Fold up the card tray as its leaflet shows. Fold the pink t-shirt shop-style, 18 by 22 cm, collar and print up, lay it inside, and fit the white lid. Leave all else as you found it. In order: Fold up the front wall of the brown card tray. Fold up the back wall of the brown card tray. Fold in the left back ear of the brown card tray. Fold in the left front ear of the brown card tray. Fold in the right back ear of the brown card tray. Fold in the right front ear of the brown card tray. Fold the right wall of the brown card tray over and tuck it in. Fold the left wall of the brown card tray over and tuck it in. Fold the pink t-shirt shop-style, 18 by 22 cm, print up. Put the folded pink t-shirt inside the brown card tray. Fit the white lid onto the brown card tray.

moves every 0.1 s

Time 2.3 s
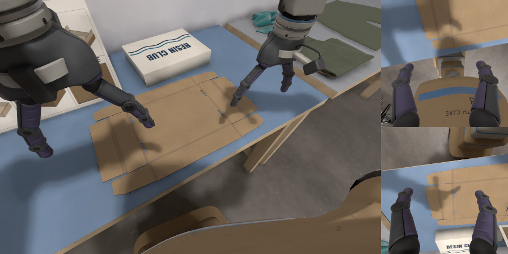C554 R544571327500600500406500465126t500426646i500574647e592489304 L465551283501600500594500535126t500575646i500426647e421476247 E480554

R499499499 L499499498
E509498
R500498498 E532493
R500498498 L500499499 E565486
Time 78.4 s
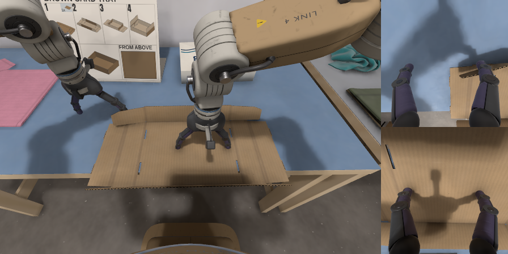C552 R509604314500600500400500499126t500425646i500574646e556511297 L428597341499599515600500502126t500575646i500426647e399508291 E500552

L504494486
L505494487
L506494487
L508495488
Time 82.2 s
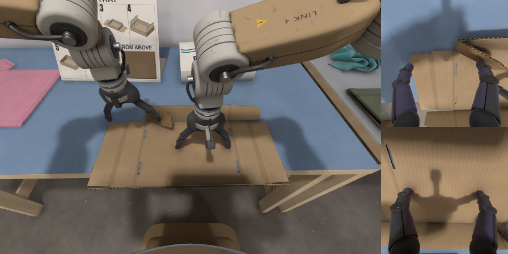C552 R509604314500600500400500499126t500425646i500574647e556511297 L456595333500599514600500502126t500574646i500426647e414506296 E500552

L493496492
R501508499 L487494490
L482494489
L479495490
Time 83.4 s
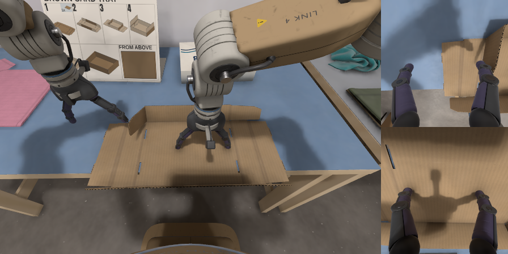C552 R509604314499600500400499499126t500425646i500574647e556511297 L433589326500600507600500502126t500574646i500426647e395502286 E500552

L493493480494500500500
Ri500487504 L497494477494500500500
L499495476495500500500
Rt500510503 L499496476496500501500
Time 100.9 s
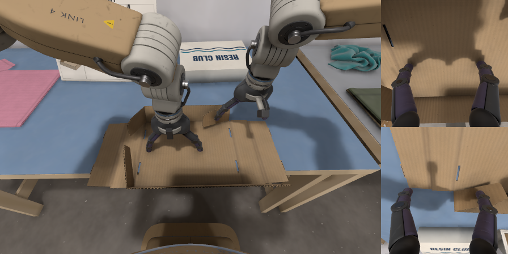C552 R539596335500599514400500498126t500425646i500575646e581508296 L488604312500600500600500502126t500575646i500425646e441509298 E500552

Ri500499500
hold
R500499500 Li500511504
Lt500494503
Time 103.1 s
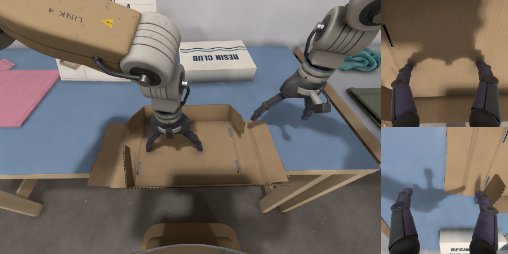C552 R565588327499600506400499498126t500425646i500574646e602504287 L488604312500600500600500502126t500575646i500425646e440509298 E500552

R506493480495500499500e504493494 Li500514505
R503495478495500500500e504490492
R502496476495500500500e503491492
R502496475495500500500
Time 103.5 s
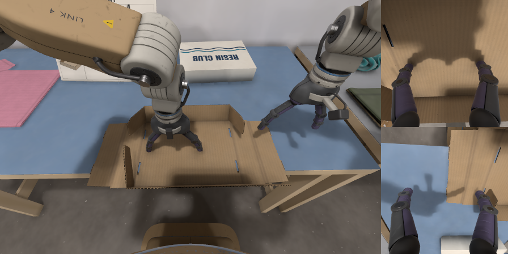C552 R566586317499600499400499498126t500425646i500574646e604500283 L488604312500600500600500502126t500575646i500425646e441509298 E500552

R502495475495500499500
R501495475495500499500 L499506499
R501496476495500500500 Lt500492503i500515505
R502496476495500500500
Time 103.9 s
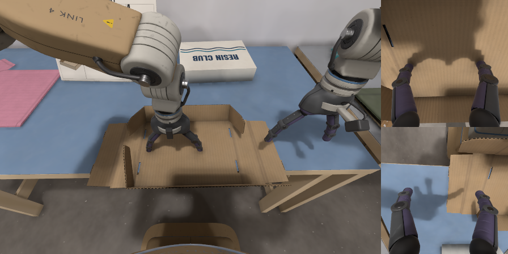C552 R567585307500600492400499498126t500425646i500574646e608499280 L488604312500600500600500502126t500575646i500425646e441509298 E500552

R502496476495500500500 L499507499
R501496475495500500500
R500497476495500500500
R499499475494500500500e503498496
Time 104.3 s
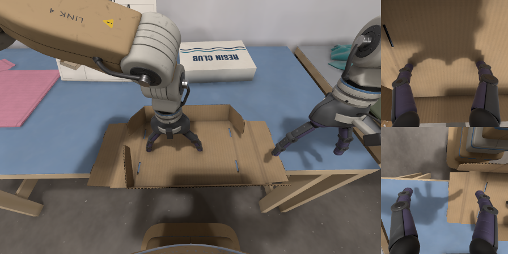C552 R568584296500599486400499498126t500425646i500574646e611499277 L488604312500600500600500502126t500575646i500425646e441509298 E500552

R499500475494500500500
R499500475495500500500 Li500516504
R499500476495500500500
R498499476495500500500
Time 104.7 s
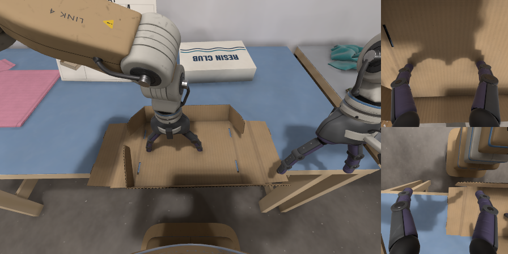C552 R568585286500598478400499498126t500425646i500574646e613500275 L488604312500600500600500502126t500575646i500426646e441509298 E500552

R498500476495500500500
R498502477495500500500 Li500516505
R499508483496500500500
R499515491
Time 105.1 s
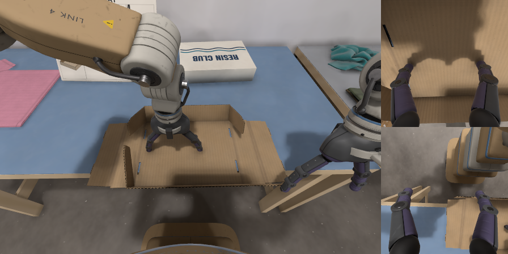C552 R568588278500596473400499499126t500425646i500574646e615501275 L488604312500600500600500502126t500575646i500426646e441509298 E500552

R499521496 Li500516506
R499522498
R499520499
R499515499e496507507
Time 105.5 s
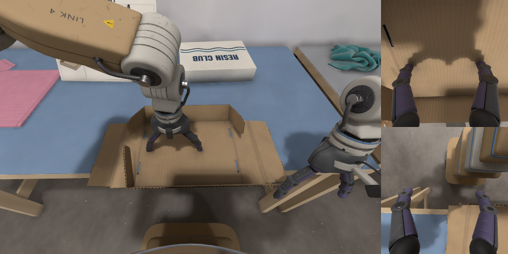C552 R568597277500596472400499499126t500425646i500574646e615507279 L488604312500600500600500502126t500575646i500426647e441509298 E500552

R499509499
hold
L499506499
Li500517505
hold
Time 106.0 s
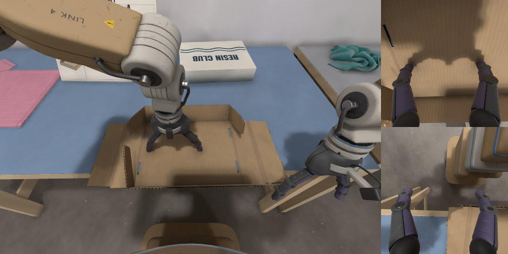C552 R568599277500596472400499499126t500425646i500574646e614508280 L488604312500600500600500502126t500575646i500426647e441509298 E500552

R500498501
R501498504500500499500
R501498508 Lt500493502
R500497512501499499500
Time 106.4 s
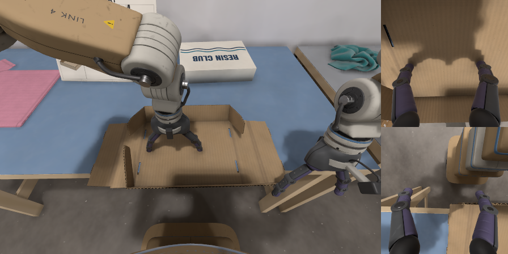C552 R568599280500596472400500498126t500425646i500574646e614508281 L488604312500600500600500502126t500575646i500426647e441509298 E500552

R499496514503499500500
R499495515504500500500
R498495514504500499500i500500501 Li500516504
R495495514504500499500
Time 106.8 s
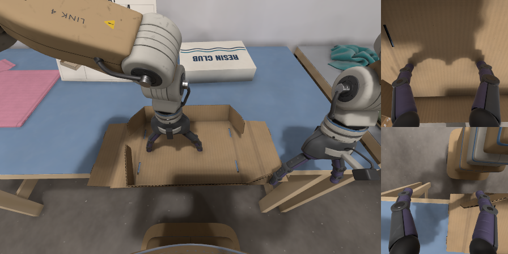C552 R568597286501597477400501497126t500425646i500575646e612507281 L488604312500600500600500502126t500575645i500426647e441509298 E500552

R493495514504500500500 Lt500492503
R492496513504500500500 L499507499
R491496511504500500500
R489496510503501500500 Li500516505
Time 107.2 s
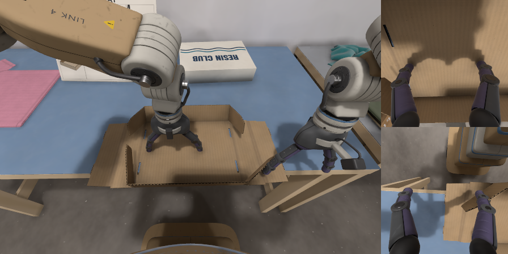C552 R565596292501598483400501497126t500425646i500574647e609505283 L488605312500600500600500502126t500575645i500426646e441509298 E500552

R487497510503501500500
R486497508504500500500i500500499
R486498506504500500500
R485498506504500500500i500501499 Lt500491504
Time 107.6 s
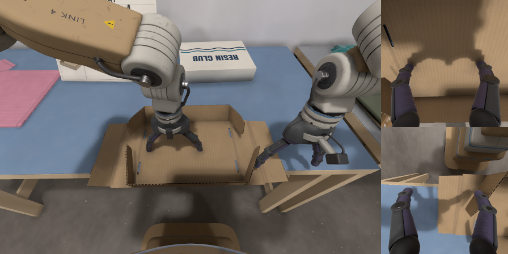C552 R559595296501599488400501498126t500425646i500572647e605504285 L488604312500600500600500502126t500575646i500426646e441509298 E500552

R484498505504500500500i500502499e487495505
R484498504504500500500
R484499503503500500500i500503499
R484499501 Li500516506
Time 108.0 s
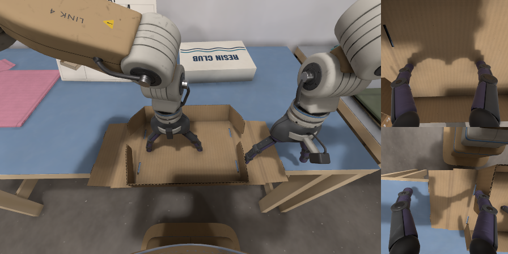C552 R552595298501600492400501498126t500425646i500573647e599503288 L488604312500600500600500502126t500575646i500426646e441509298 E500552

R484500498501500501500
R484500496 Lt500492503
R484501494i500502499 L499507499
R484501493 Li500516505
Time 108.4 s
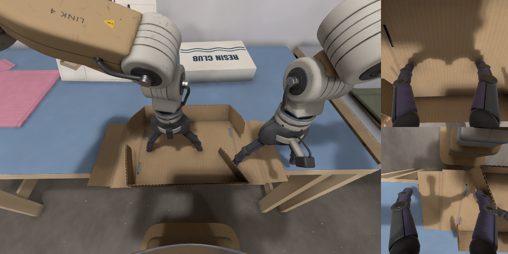C552 R546596296500600493400500498126t500425646i500574646e594503290 L488604312500600500600500502126t500575646i500426647e441509298 E500552

R486501492
R488501490 Lt500493502
R489501489
R491501491 Li500516504
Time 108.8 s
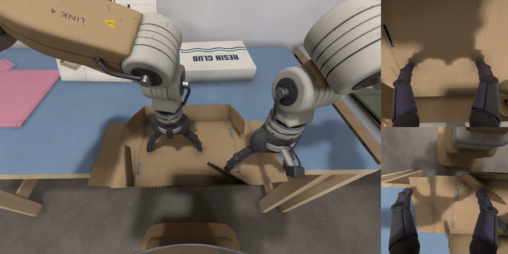C552 R541596293501600493400500498126t500425646i500574646e589503292 L488604312500600500600500502126t500575646i500426647e441509298 E500552

R494501495
Ri500501500 Lt500493503
hold
hold
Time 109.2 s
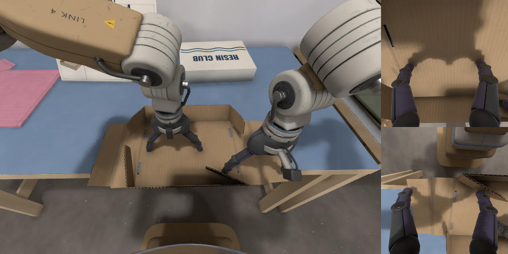C552 R540597292500600493400500498126t500425646i500575646e588503293 L488604312500600500600500502126t500575646i500426647e441509298 E500552

R503497502 Li500515505
R507496505
R512495509
R516495511i500499501
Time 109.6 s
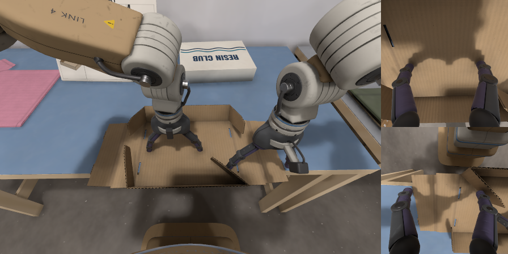C552 R544595295500600493400500498126t500425646i500575646e592503291 L488604312500600500600500502126t500575646i500426647e441509298 E500552

R519495509e516497492
R520496506i500499500e516497491
R521497503i500499500
R521498500 Lt500494502
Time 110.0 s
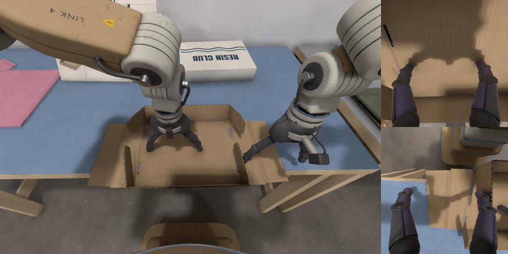C552 R553594297500600493400500498126t500425646i500574647e599502288 L488604312500600500600500502126t500575646i500426647e441509298 E500552

R520499496
R520500493500500501500
R521501493500500502500 Li500515504
R521502494499500502500
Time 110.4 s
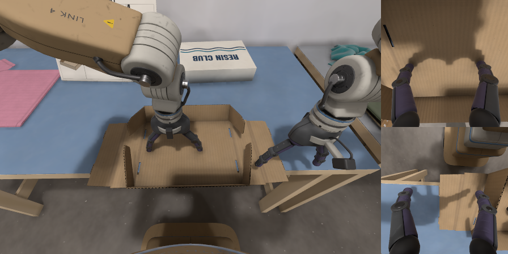C552 R562595295498600493400497498126t500425646i500574647e609504282 L488604312500600500600500502126t500575646i500426647e441509298 E500552

R521502494498500503500
R521502494498500503500
R521502494499501503500
R520502495499500503500
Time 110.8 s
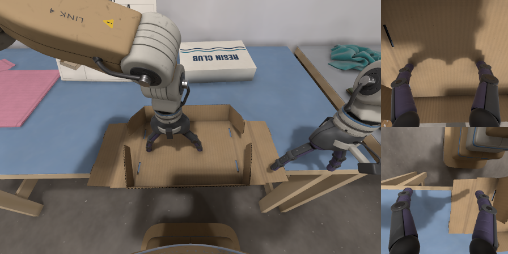C552 R572596293492599491400492499126t500425646i500574647e620509275 L488604312500600500600500502126t500575646i500426646e441509298 E500552

R516502495499500503500e515506485 Li500514505
R512501496 L499506499
R506500498
hold
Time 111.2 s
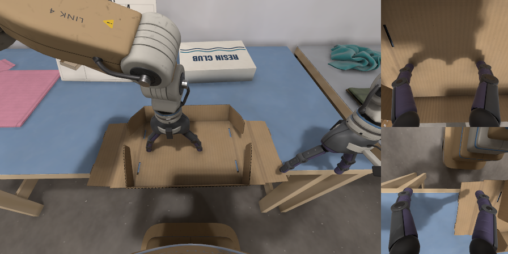C552 R576597292490599490401490499126t500425646i500574647e625511270 L487604312500600500600500502126t500575646i500426647e440509298 E500552

L499507499
hold
R499499499500500500500
R502500499501500502500
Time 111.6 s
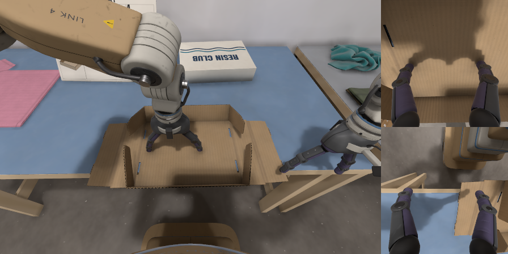C552 R576597292490599490401489498126t500425646i500574647e625511270 L488604312500600500600500502126t500575646i500426647e441509298 E500552

R505502499502500503500
R509505498503501505500
R512506498504501506500
R513507497505500507500
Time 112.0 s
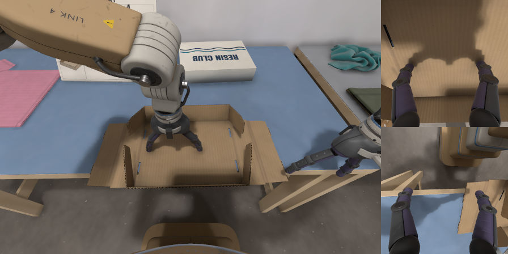C552 R580600292481598495402481499126t500425646i500574647e631516263 L487604312500600500600500502126t500575646i500426647e440509298 E500552

R512508497505500507500
R509509498503501507500
R506511499501501506500
R504513499500500506500
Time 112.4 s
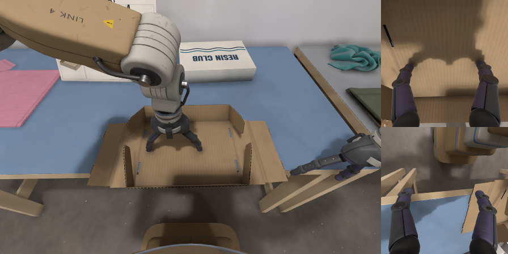C552 R584605291471596499404471498126t500425646i500574647e637525253 L487604312500600500600500502126t500575646i500426647e440509298 E500552

R503514498501500507500
R503515498501500506500e505518489
R502514499500500505500e503514494
R501514499500500504500e502510496
